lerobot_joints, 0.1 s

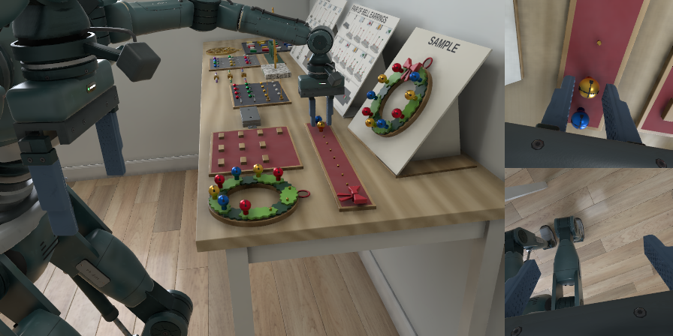R joints 115 79 -88 136 -67 104 -120, 281 -289 1044, 0 0 -100, 0 -100 0, 110. L joints 90 55 -108 63 98 -74 -75, 530 462 838, 0 0 -100, -99 -15 0, 31. Torso joints 361. Base. Camera 503 -670 1253, -13 89 -43, 99 11 -7
{"right_j1.pos": 114.8, "right_j2.pos": 79.1, "right_j3.pos": -88.0, "right_j4.pos": 136.1, "right_j5.pos": -67.3, "right_j6.pos": 104.4, "right_j7.pos": -120.0, "right_grip.pos": 100, "left_j1.pos": 89.6, "left_j2.pos": 55.5, "left_j3.pos": -108.2, "left_j4.pos": 63.0, "left_j5.pos": 98.4, "left_j6.pos": -73.5, "left_j7.pos": -74.8, "left_grip.pos": 28, "t1.pos": 361.4, "forward.pos": 0.0, "left.pos": 0.0, "turn_left.pos": 0.0}

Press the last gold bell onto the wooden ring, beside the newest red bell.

{"right_j1.pos": 114.8, "right_j2.pos": 79.1, "right_j3.pos": -88.0, "right_j4.pos": 136.1, "right_j5.pos": -67.3, "right_j6.pos": 104.4, "right_j7.pos": -120.0, "right_grip.pos": 100, "left_j1.pos": 88.5, "left_j2.pos": 55.2, "left_j3.pos": -108.0, "left_j4.pos": 62.5, "left_j5.pos": 98.3, "left_j6.pos": -72.5, "left_j7.pos": -75.0, "left_grip.pos": 28, "t1.pos": 361.5, "forward.pos": -0.2, "left.pos": 0.0, "turn_left.pos": 0.0}
